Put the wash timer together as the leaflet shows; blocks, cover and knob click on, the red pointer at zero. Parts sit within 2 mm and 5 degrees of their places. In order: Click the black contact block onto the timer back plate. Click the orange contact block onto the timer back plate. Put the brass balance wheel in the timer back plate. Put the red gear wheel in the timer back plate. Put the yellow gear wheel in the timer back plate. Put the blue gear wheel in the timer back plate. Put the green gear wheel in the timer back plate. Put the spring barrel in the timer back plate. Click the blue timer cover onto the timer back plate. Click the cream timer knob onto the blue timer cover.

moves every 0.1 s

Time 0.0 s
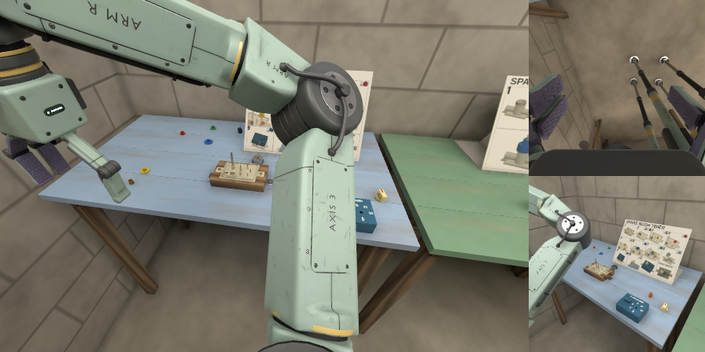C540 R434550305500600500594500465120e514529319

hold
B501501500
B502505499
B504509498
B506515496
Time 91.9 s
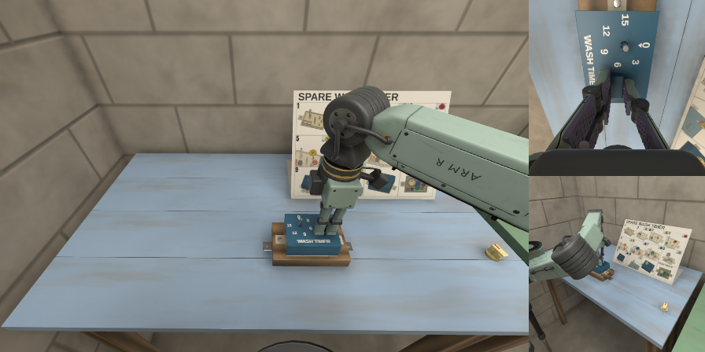C540 R529593320500600500501500600015e584539249

R500498500500500500510
R500500500
Re502504502
hold
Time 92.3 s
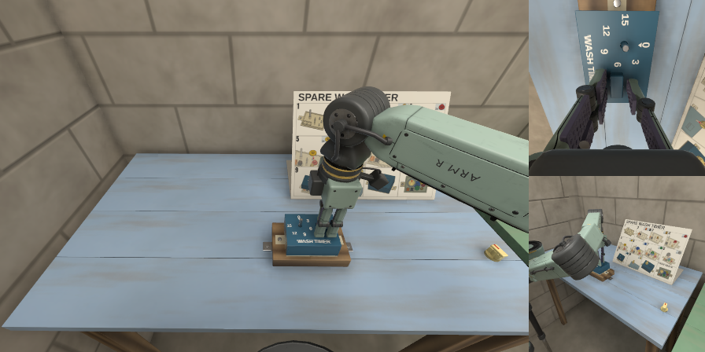C540 R529593321500600500501500600025e585540250

hold
hold
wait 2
R505490499
R513481499500498500500
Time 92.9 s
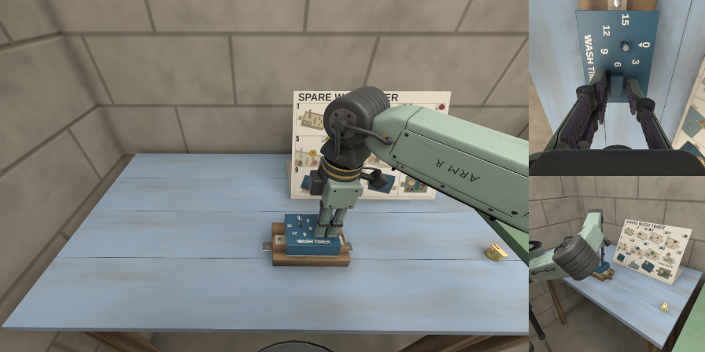C540 R529592320500600500501500600025e585540250

R535481498500493500500
R555489497500486500500
R568496497500476500500e510526472
R571498496500468500500e505517471
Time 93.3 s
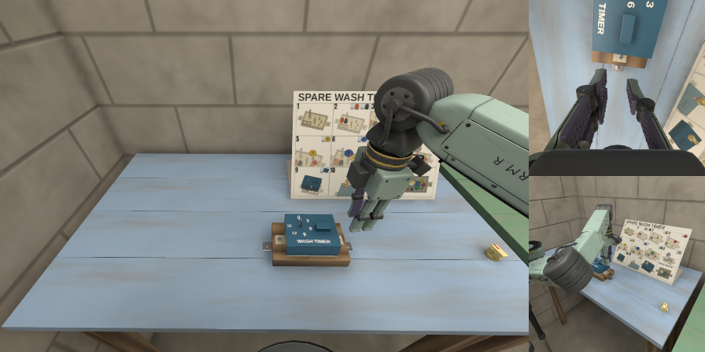C540 R548586320499600501482499598025e587546240

R572500496500464499500e499504472
R570502496500464499500e496496476
R571503496500463499500e498500484
R573505496500463499500e499502489
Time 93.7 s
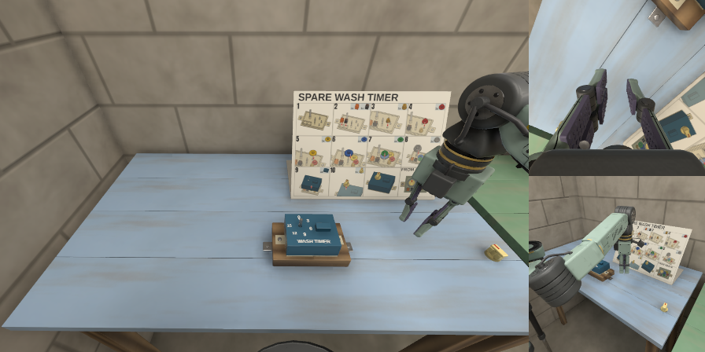C540 R577586318498600500436499577025e587548231

R572507496500463498500e501505495
R572509496501463498500e502506500
R570511497501463499500e502503504
R569514497500463499500e503505510
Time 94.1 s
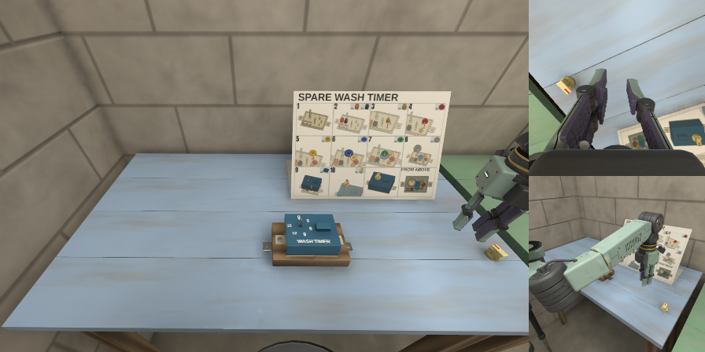C540 R606590316498600500407498536025e588550230

R563518497500465498500
R554523497501468498500
R537523498501475498500
R522521499500483498500
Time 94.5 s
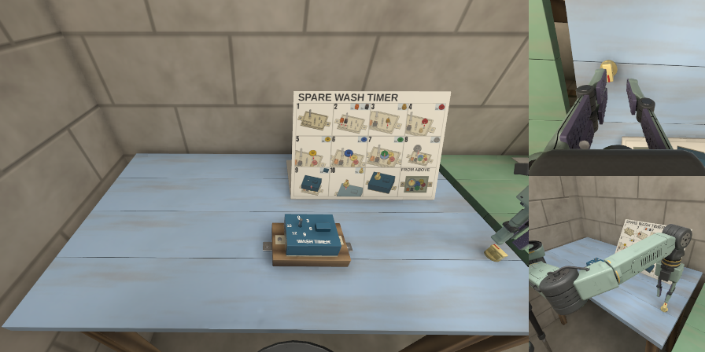C540 R627598315499600500400499493025e590556235

R508513501500492498500
R503506500
hold
R500500500500500500500
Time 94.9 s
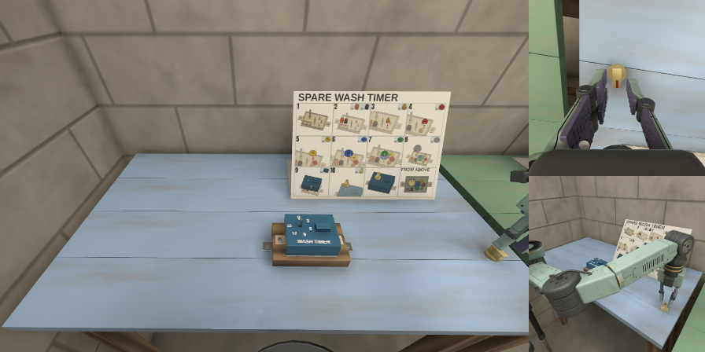C540 R630601315500600500401500486025e590558235

hold
hold
R500506499
R500513499500499500500
